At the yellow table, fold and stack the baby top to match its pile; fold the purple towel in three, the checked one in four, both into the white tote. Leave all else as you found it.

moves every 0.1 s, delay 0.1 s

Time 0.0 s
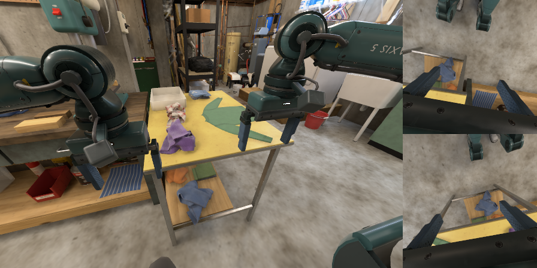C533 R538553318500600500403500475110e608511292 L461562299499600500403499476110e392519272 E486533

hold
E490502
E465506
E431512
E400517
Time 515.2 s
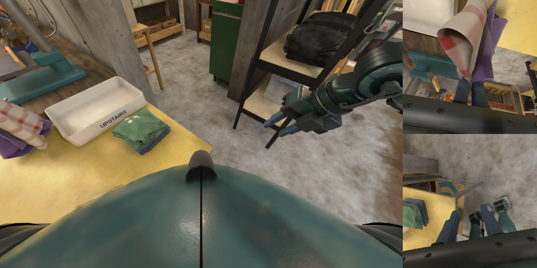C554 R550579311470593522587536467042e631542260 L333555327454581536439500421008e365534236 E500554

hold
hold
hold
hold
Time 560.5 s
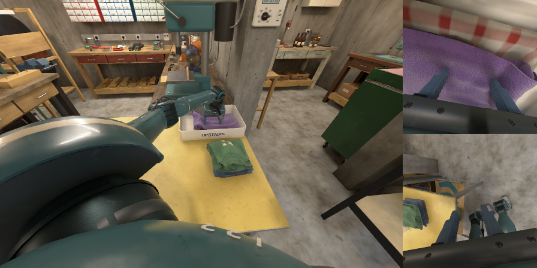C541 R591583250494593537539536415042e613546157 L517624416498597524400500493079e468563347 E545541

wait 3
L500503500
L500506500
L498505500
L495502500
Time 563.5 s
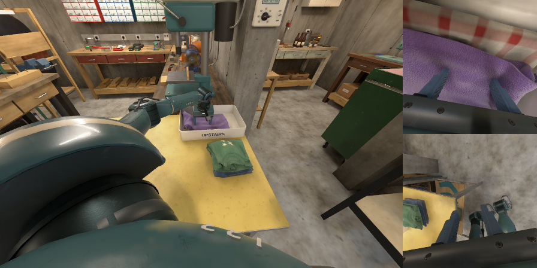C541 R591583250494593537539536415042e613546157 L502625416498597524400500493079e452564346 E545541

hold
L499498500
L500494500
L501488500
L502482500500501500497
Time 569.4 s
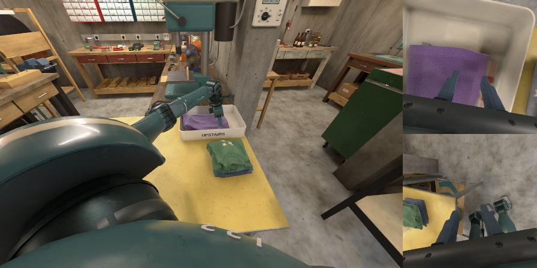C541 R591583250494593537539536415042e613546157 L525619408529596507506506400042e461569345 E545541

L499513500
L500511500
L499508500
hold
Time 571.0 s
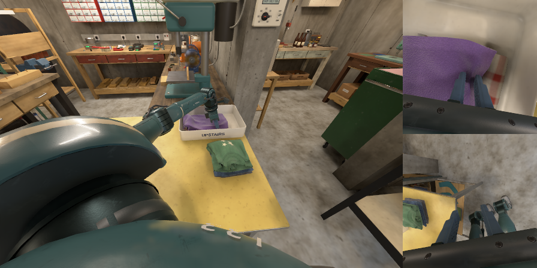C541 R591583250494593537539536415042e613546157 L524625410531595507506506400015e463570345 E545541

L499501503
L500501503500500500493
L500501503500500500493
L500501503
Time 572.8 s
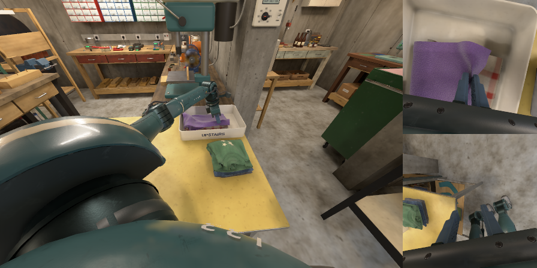C541 R591583250494593537539536415042e613546157 L526617410531595507506506400008e463567346 E545541

hold
L500500500
hold
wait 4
L502499500
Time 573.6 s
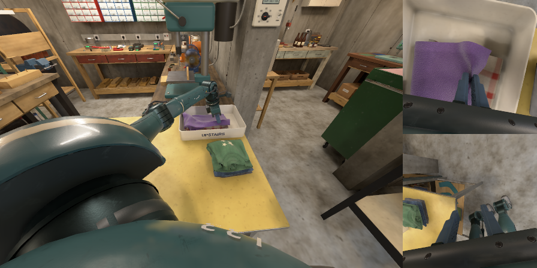C541 R591583250494593537539536415042e613546157 L526616410531595507506506400008e463567346 E545541

L505497500
L509496500
L511495500
L512497499
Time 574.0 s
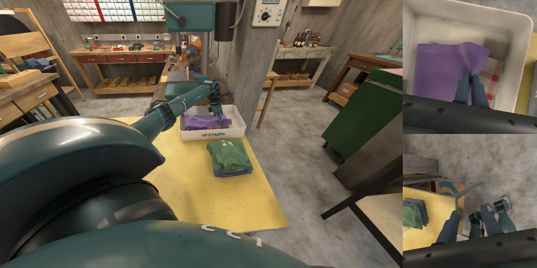C541 R591583250494593537539536415042e613546157 L529615410531595507506506400008e465566346 E545541

L513499499
L513500500
L513502500
L510502500
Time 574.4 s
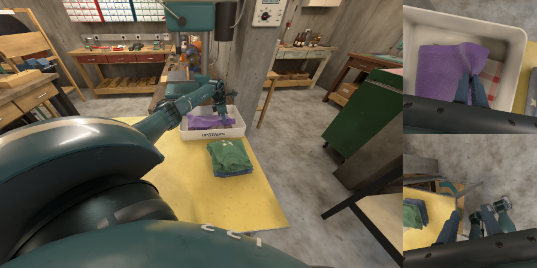C541 R591583250494593537539536415042e613546157 L534615410531595507506505400008e470565346 E545541

L507502500
hold
hold
hold
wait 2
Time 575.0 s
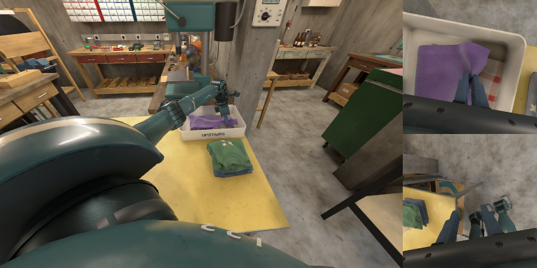C541 R591583250494593537539536415042e613546157 L537615410531595507506506400008e474565346 E545541

hold
L500502500
L500504500
L500507500
L500509500
L500511500
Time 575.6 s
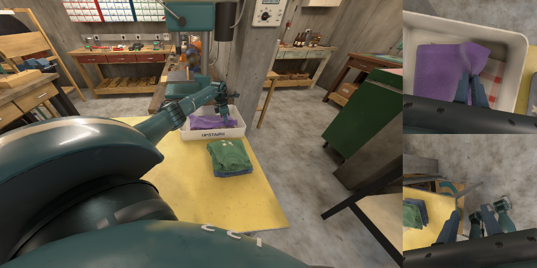C541 R591583250494593537539536415042e613546157 L536617410531595507506506400008e474565346 E545541

L500511500
L500510501
L500509501
L500508501
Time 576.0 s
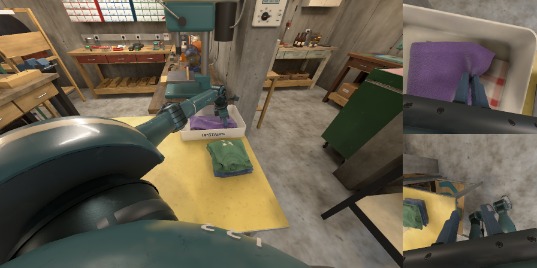C541 R591583250494593537539536415042e613546157 L537622410531595507506505400008e475566345 E545541

L500506500500500500506
L500504498
L499503497500500501510
L500501497
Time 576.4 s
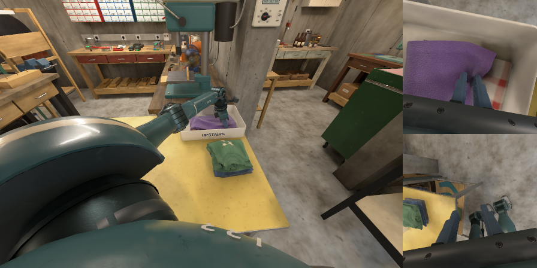C541 R591583250494593537539536415042e613546157 L537624410531595507506506400018e475567345 E545541

L500501496500500500507
L500501496
L500500496500500500507
L500500496
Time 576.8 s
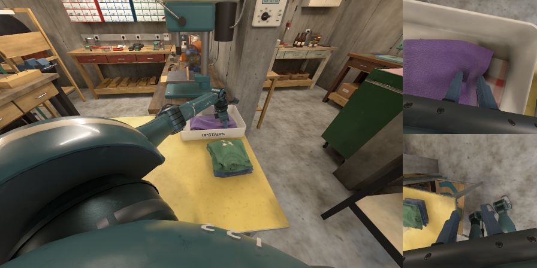C541 R591583250494593537539536415042e613546157 L537624408531595508506506400032e473568345 E545541

L500501496499500500507
L501500496
L501500496500500500505
L500500497
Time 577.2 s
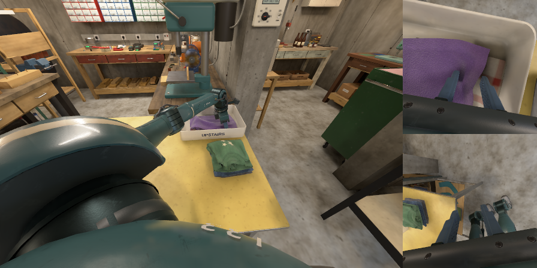C541 R591583250494593537539536415042e613546157 L537624406530595507506505400045e471569345 E545541

L500500498
L500500498
hold
hold
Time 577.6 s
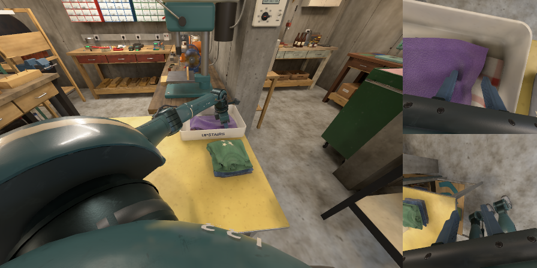C541 R591583250494593537539536415042e613546157 L537624405530595507506506400046e470570345 E545541

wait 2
L500498500
L500495500
L499488500
L498482500500500500503
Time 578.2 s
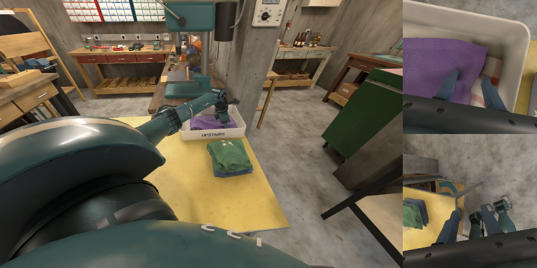C541 R591583250494593537539536415042e613546157 L537623405530595507506506400046e470569345 E545541

L494476501500502501500
L490471502500505503505
L482465506501509505500
L474462510501511507500
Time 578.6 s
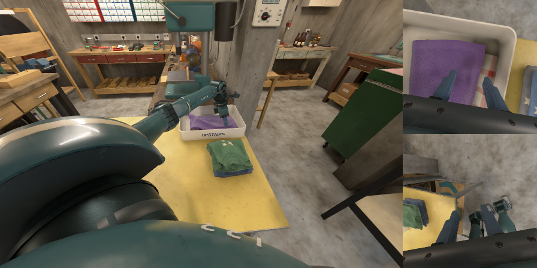C541 R591583250494593537539536415042e613546157 L534613406529596506502506400052e468565346 E545541

L471469510501512508500
L471478509502513508505
L472485508503514507500
L471487508503514507500
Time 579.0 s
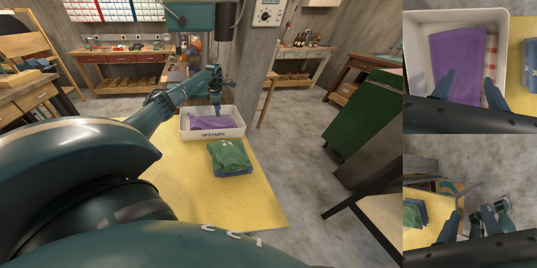C541 R591583250494593537539536415042e613546157 L522599410519598505483508402057e465557349 E545541

L469490508502514507500
L470493507502514507503
L476496505502511506500
L484498503501507504500
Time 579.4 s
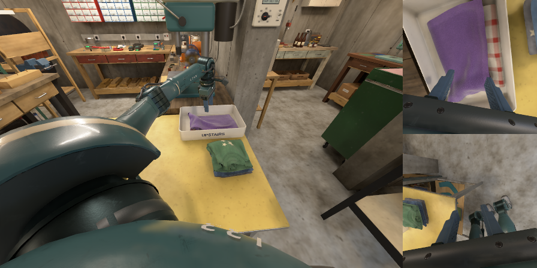C541 R591583250494593537539536415042e613546157 L509595413510599505462509408060e460554349 E545541

L493500501
hold
L500500500501500500500
hold
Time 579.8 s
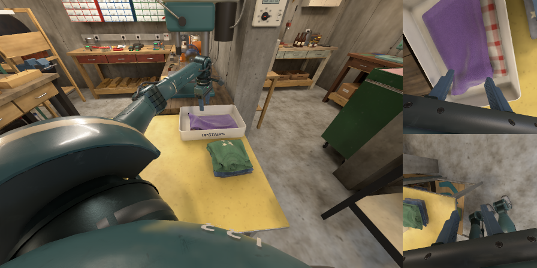C541 R591583250494593537539536415042e613546157 L505595414507600506456508411060e458553349 E545541

L500500500500500500500
hold
hold
L498500501501503500500
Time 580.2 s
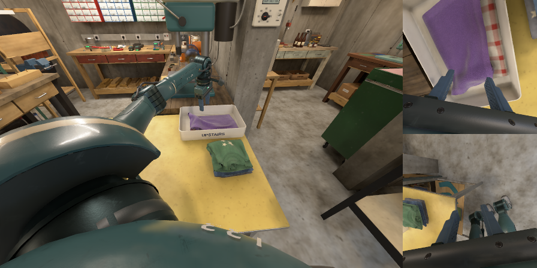C541 R591583250494593537539536415042e613546157 L505595414507600506456509411060e458553349 E545541

L495500503502506500504
L491500505504510501500e492504499
L489500506505514501505
L488501506506515501500
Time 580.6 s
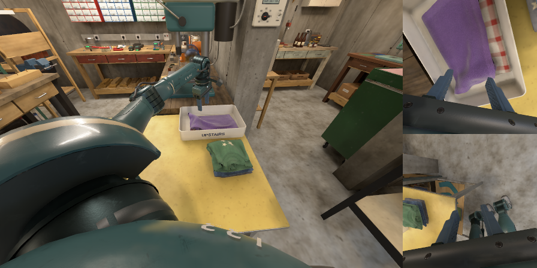C541 R591583249494593537539536415042e613546157 L503594415507599509448512416064e456554349 E545541

L487500506506515500503
L486501506506515501500
L487501507506515501503
L487501508505515501500
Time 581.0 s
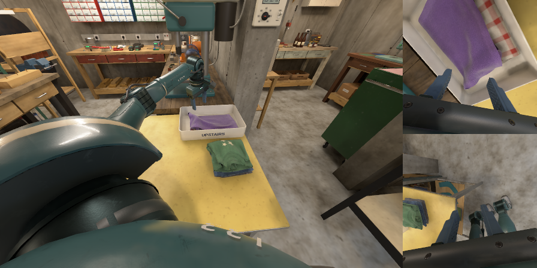C541 R591583250494593537539536415042e613546157 L496595418509598518428519433072e447554348 E545541

L486501508505515501500
L485501508506515500500
L485502508506515500504
L485502508506515499500
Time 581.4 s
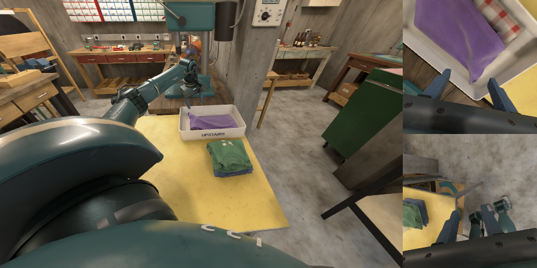C541 R591583250494593537539536415042e613546157 L491595421513597523416523451072e442554347 E545541

L487503508505515496500
L487504508504514494500
L486506508504514493500
L485507509504514493500
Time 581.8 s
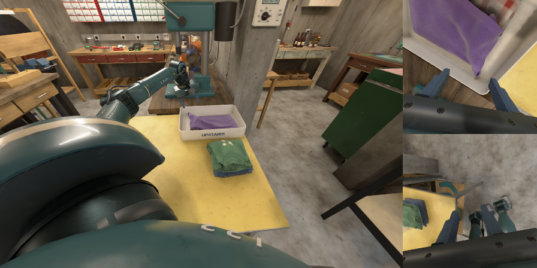C541 R591583250494593537539536415042e613546157 L484597425525593527408532476076e434554344 E545541

L485508509504514493504
L485509509504514493500
L484509509504514493500
L488508507503511495500
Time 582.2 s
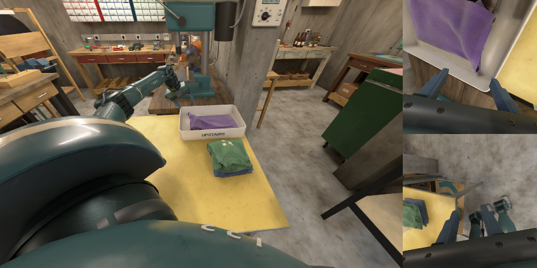C541 R591583250494593537539536415042e613546157 L478600429539588526409542495080e432555343 E545541

L492506504503507497500
hold
hold
hold
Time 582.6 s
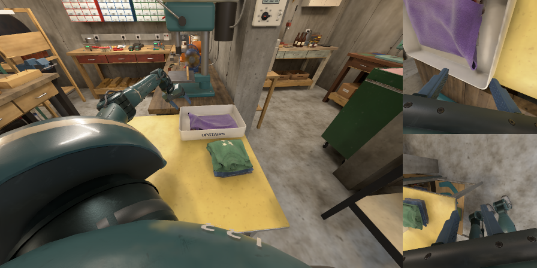C541 R591583250494593537539536415042e613546157 L474603431547585525412547507080e434557343 E545541

hold
L503499499499498501500
L508497497497494502496
L515494494496490503500
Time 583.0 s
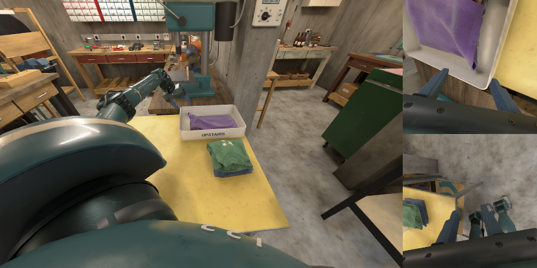C541 R591583249494593537539536415042e613546157 L475602430546586525411546504079e434557343 E545541

L519493493495487504497
L521493492495486504500
L521493492495486504497
L521494492494485505500
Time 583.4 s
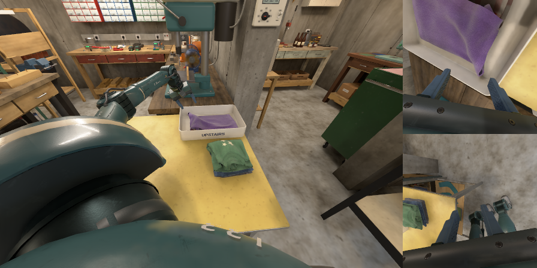C541 R591583250494593537539536415042e613546157 L484599427535590526410540483070e434556344 E545541

L521495492494485505500
L521497491494485504500
L520498491494486504495
L519498491494486504500
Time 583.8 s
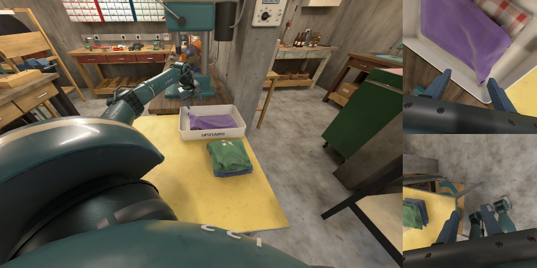C541 R591583250494593537539536415042e613546157 L494597423522595523414530458065e442555346 E545541

L519499492494485504497
L519500492494485501500
L520501491495485498500
L520503491495485497500
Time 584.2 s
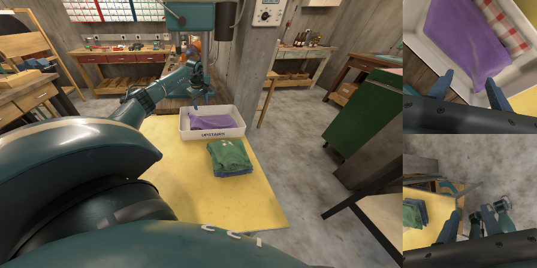C541 R591583250494593537539536415042e613546157 L502597419515597519426523437062e450555348 E545541

L520503491494485497495
L520503491494485498500
L520503491495485498500
L519504491495485497500
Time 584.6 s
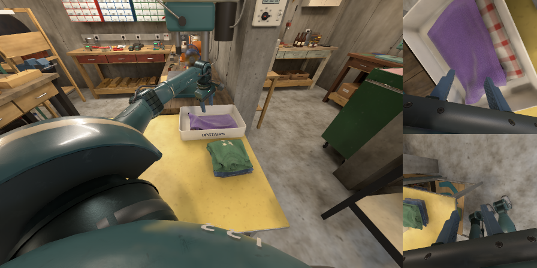C541 R591583250494593537539536415042e613546157 L510598416515598514441520422057e455556349 E545541

L519505491494485497495
L519506492494485497500
L520506493495485497500
L520506493495485497500
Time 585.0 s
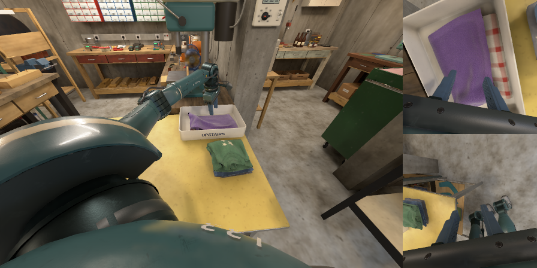C541 R591583250494593537539536415042e613546157 L520601411516598508464514408052e463557349 E545541

L520507494495485496496
L521511494496485495500
L522515495498485494500
L522519496498485494500
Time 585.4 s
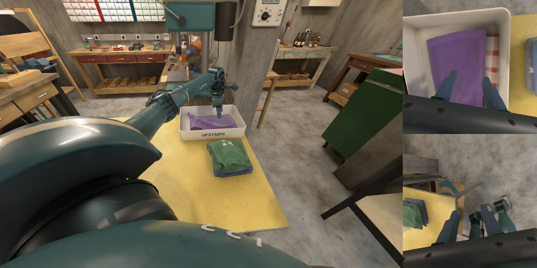C541 R591583250494593537539536415042e613546157 L528604409521598506484509402048e467558348 E545541

L521521496498486495500
L516519497499488496500
L511512499499492497497
L505506500499496498497
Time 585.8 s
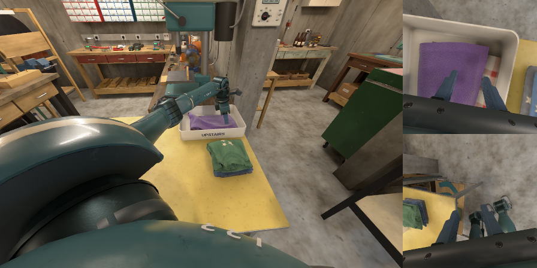C541 R591583250494593537539536415042e613546157 L535612408526596508504507400048e471563347 E545541

hold
hold
hold
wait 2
L498508498500501497500
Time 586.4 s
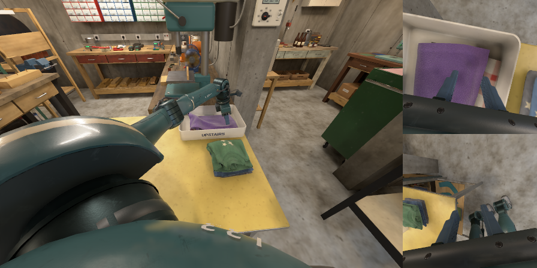C541 R591583250494593537539536415042e613546157 L536613408527596508506507400045e472564346 E545541

L496517497500501495497
L495521498499500495500
L497519499499500497500
L499516499
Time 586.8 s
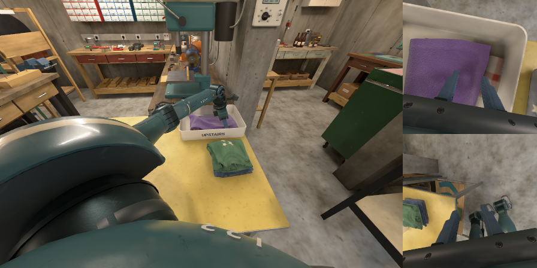C541 R591583249494593537539536415042e613546157 L535620407533594507506505400042e468567346 E545541

L500511500500500499500
L499506500
hold
hold
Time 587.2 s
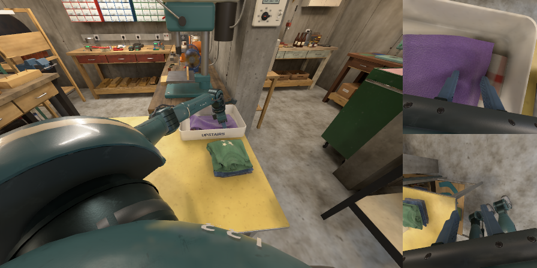C541 R591583250494593537539536415042e613546157 L535624407534594507506505400042e468569345 E545541

L500501500500500500492
L500501501
L499501503500500500490
L500501503
L500501502500500500494
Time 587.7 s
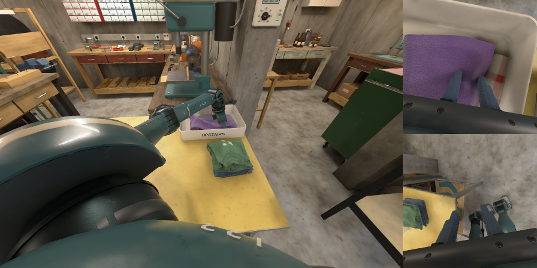C541 R591583250494593537539536415042e613546157 L535624408534594507506506400031e468569345 E545541

L500501503
L500501503500500500495
L499500503
L499501503500500501494
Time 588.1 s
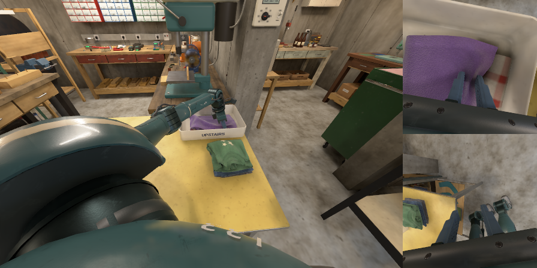C541 R591583250494593537539536415042e613546157 L535624409534594508506506400021e470569345 E545541

L500501503
L500501503500500500495
L500501503
L500501503500500500493
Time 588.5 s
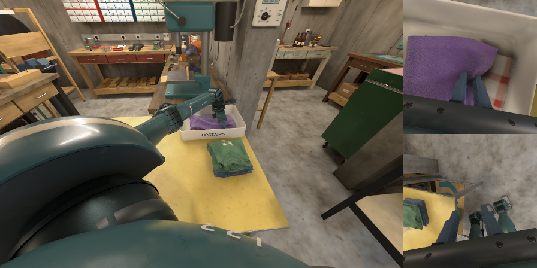C541 R591583250494593537539536415042e613546157 L535624410534594507506506400014e471568345 E545541

L499501503500500500493
L499501503500500500494
L500500503500500500494
L500501502500500500495
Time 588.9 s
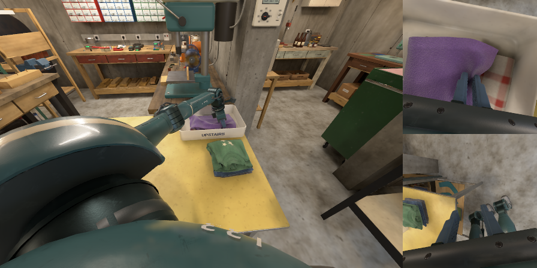C541 R591583250494593537539536415042e613546157 L534624411534594507506506400011e473567345 E545541

L500501500
hold
hold
hold
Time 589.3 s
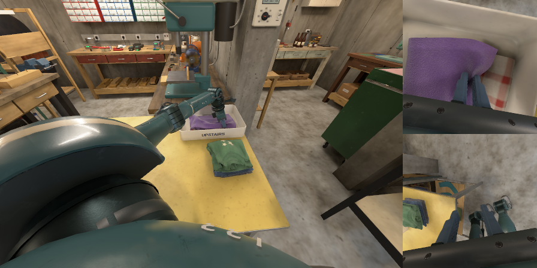C541 R591583250494593537539536415042e613546157 L534624411534594508506506400011e473567345 E545541

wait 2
L500498500
L500494500
L501489501
L501485501
L501484501
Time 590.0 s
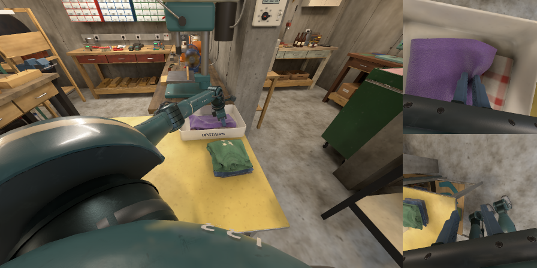C541 R591583250494593537539536415042e613546157 L534622411534594507506506400010e472566346 E545541

L502483501
L503484502
L503484503
L504485505
